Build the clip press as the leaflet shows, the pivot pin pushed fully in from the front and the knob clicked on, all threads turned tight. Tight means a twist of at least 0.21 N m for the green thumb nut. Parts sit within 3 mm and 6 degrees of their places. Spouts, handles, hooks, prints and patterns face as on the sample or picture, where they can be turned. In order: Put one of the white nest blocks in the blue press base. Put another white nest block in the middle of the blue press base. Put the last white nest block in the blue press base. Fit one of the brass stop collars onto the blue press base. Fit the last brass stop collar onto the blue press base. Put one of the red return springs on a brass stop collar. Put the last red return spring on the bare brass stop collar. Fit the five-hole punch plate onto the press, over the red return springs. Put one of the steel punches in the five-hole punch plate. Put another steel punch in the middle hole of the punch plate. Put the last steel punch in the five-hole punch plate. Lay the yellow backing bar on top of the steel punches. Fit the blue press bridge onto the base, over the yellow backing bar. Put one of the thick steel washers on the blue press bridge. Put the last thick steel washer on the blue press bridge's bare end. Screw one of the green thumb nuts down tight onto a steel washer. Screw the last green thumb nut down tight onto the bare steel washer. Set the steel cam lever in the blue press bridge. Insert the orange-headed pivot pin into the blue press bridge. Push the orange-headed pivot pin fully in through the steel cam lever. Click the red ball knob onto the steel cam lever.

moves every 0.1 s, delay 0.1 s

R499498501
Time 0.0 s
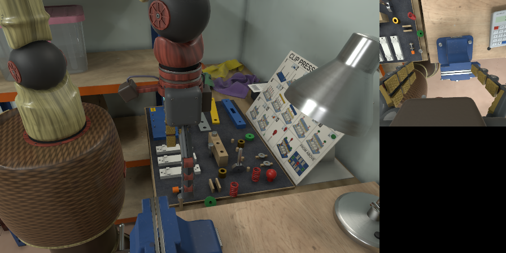C533 R491583348500600500515500401132e422455401

R498502506500499500500
R498508513500497500500
R497515524500490500500
R498521533500480499500
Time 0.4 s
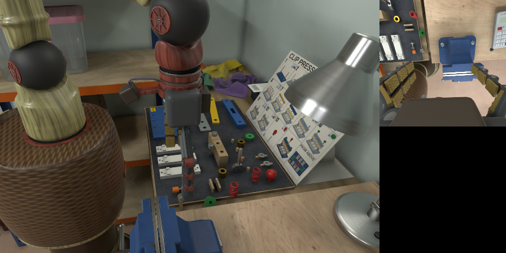C533 R491587353500600500521500402132e422455402

R497526539500473500500
R497528540500469500500
R497528540500468500500
R497528540501467499500
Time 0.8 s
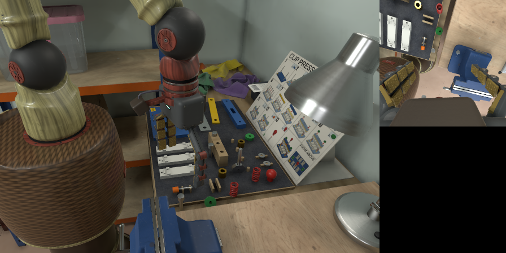C533 R490597367500600500554500416132e423456404

R497527540501467499500
R497527540501468500500
R497528540501468500500
R497528540501467500500
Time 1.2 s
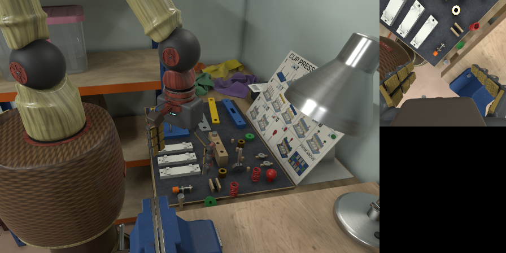C533 R489609383500600499586500449132e427458407

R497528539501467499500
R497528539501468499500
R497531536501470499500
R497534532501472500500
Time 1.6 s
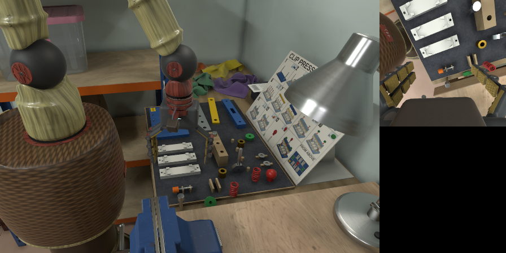C533 R488623401500600499600500499132e436463411

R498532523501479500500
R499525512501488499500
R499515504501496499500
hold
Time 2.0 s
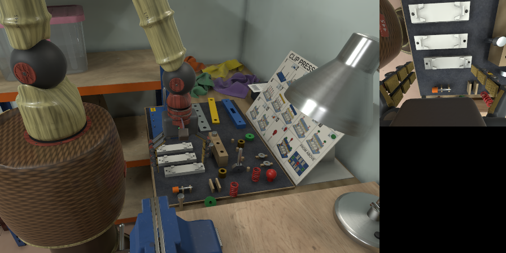C533 R488634407500600500598500520132e445468413

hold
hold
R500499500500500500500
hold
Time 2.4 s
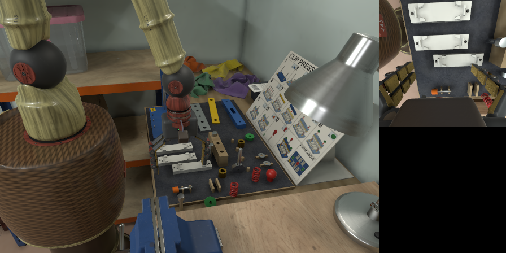C533 R488634407500600500598500519132e445469412

R497499500
R489501502
R482502504
R478503505
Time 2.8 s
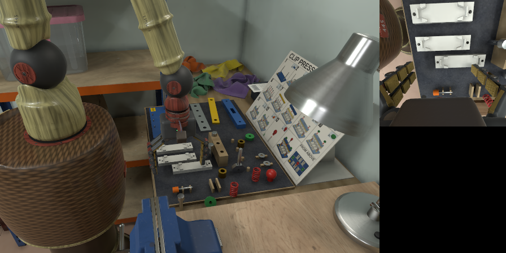C533 R485635408500600500598500519132e445469413

R482502504
R488501502500501500500
R496500501
hold
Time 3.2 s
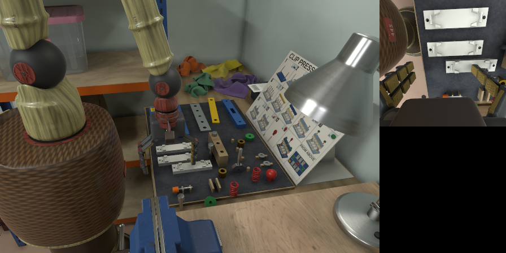C533 R479636409500600500598500518132e443468413

hold
hold
hold
R498498499
R498497499
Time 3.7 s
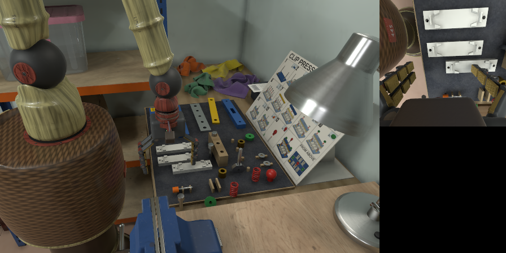C533 R479636409500600500598500518132e443468413

hold
hold
hold
R499500500
R499502500
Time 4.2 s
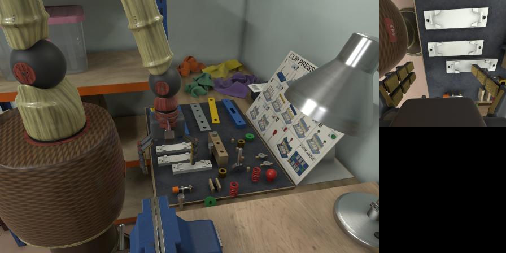C533 R479635409500600500598500518132e442468413

R499504499
R499504499
R499504499
R500504500
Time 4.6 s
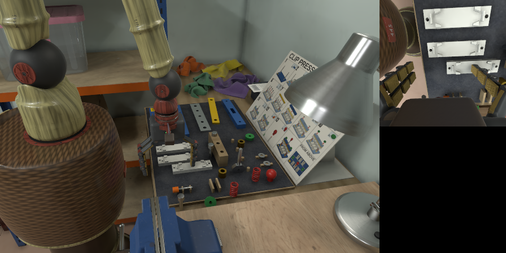C533 R479637409500600500598500518132e444469413

R500503500
R498498500
hold
hold
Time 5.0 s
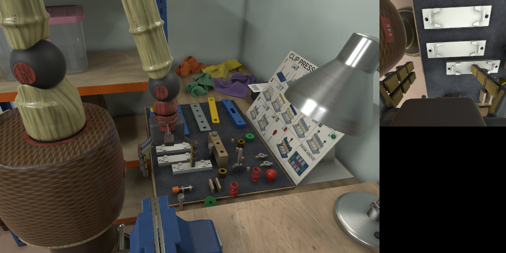C533 R479638409501600500598499518132e444469413

hold
hold
hold
R499499498
R496500497
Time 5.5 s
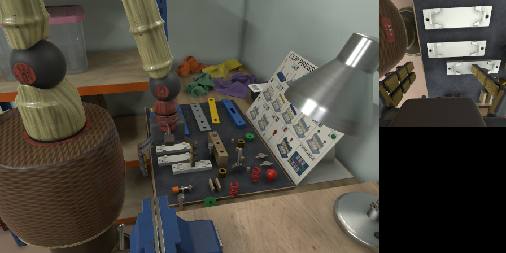C533 R479638409500600500598500518132e444469413

R494501496
R492502496
R493502496
hold
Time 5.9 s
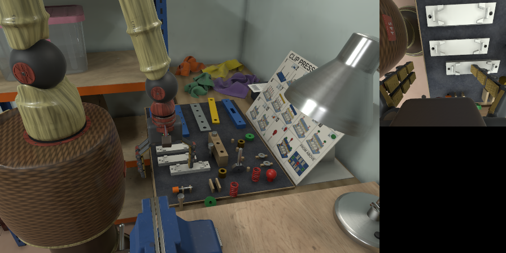C533 R477638408501600500598499518132e444469412

hold
hold
R499492500
R500485501
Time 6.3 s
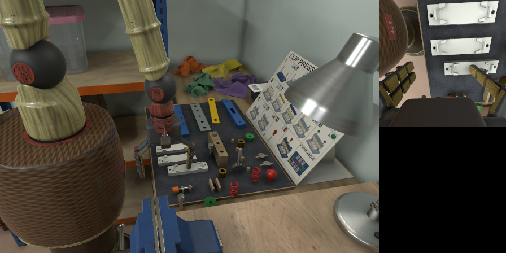C533 R477638407501600500598499518132e444469412

R509485502
R519490504
R530496505
R535500506
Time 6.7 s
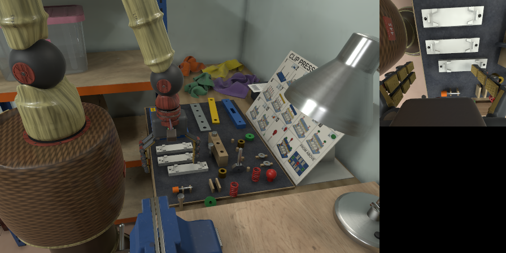C533 R484633409500600500598500518132e443468413

R530501505
R520500504
R509499502
hold
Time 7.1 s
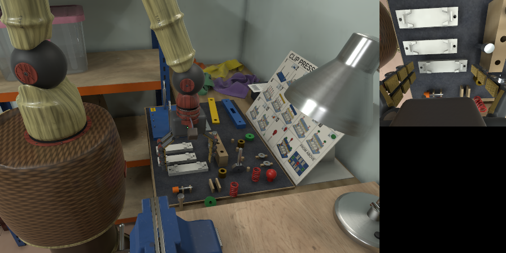C533 R494634411500600500598500518132e448470414

hold
R498503499
R497509498
R497511498
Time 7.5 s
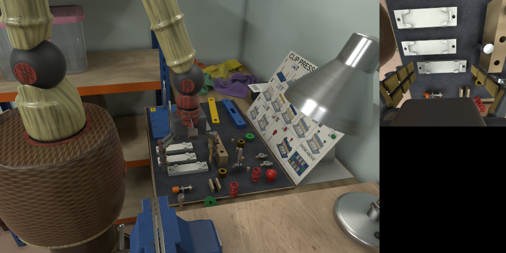C533 R494635411500600500598500518132e449470414

R498508499
R499503500
hold
hold
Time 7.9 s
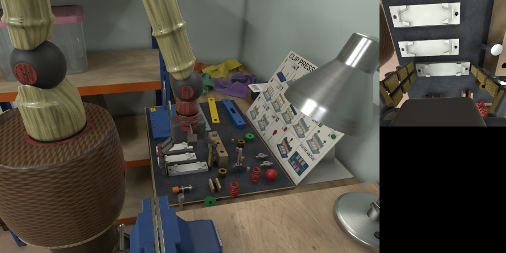C533 R493639411500600500598500518132e452473414

R499498499500499500479
hold
hold
R500499500
hold
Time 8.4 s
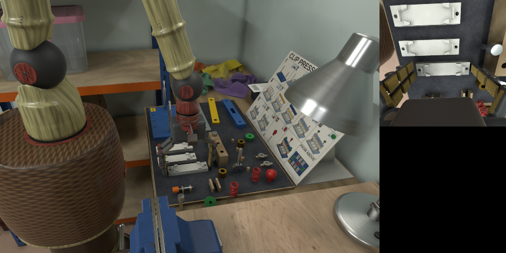C533 R493639410500600500598500519129e452473414

hold
hold
hold
hold
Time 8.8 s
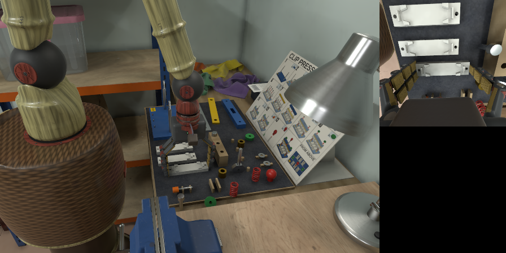C533 R493639410500600500598500519122e452473414

hold
hold
hold
R499488500
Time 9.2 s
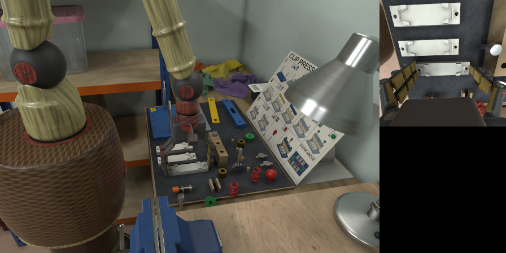C533 R493639410500600500598500519121e452473414

R498476501
R497460504
R494452510
R493449521
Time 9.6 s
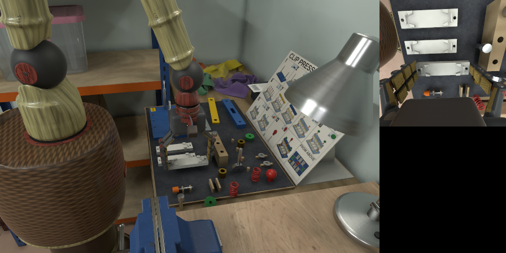C533 R493628412501600500598499519121e440464416

R489454531500500500500
R487463541
R485471547
R484475550
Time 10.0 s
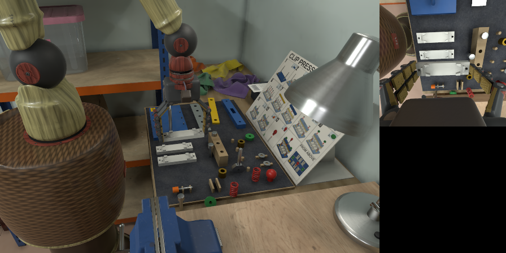C533 R488611425501600499598499519121e423457421

R484476550
R484476550
R484476550
R484478548
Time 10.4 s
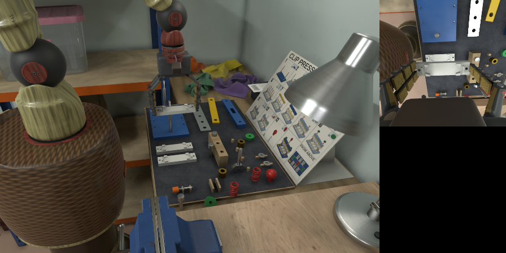C533 R482601445501600498598499519121e413454424

R486484544
R488502537
R491522529
R493541520
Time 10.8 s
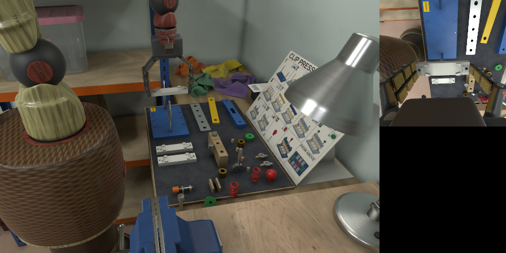C533 R477597461501600499598499519121e412453426

R496551513
R497554507
R498552503
R498541500
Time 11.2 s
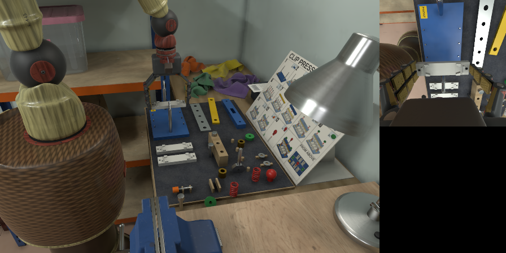C533 R476619468500600499598500519121e430462439

R499528499
R499514499
hold
hold
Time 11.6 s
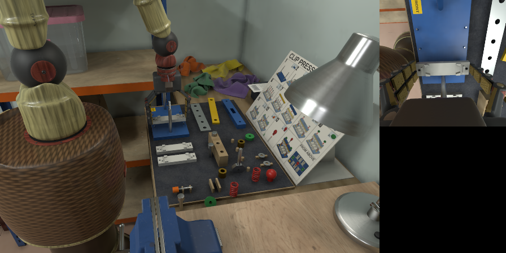C533 R475630468500600500598500519121e436466442

hold
hold
hold
R500498499
R500498499
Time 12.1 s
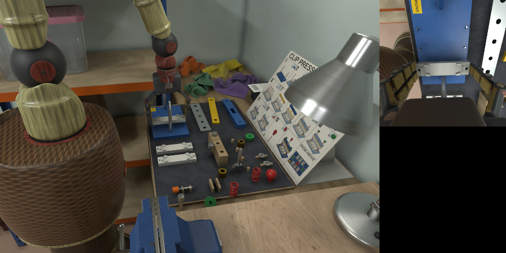C533 R475630468500600500598500519121e436466442

hold
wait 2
R499501500
R499503500
R499504500
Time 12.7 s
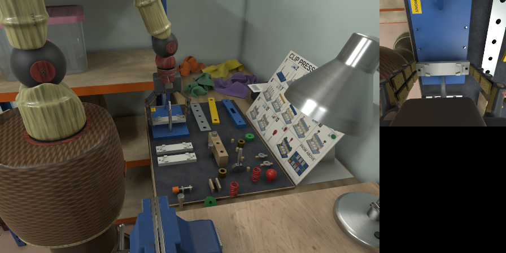C533 R475630468500600500598500519121e436467443

R500503499
R499503499
R499503499
R499504499
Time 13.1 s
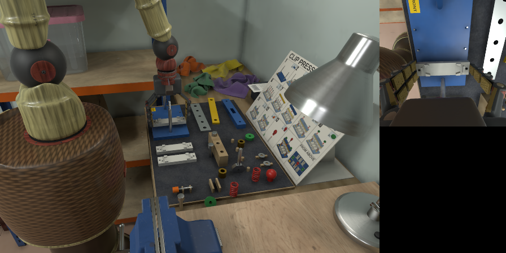C533 R476632468500600500598500519121e437468444

R499504499
R499504498
R499506498
R499498499
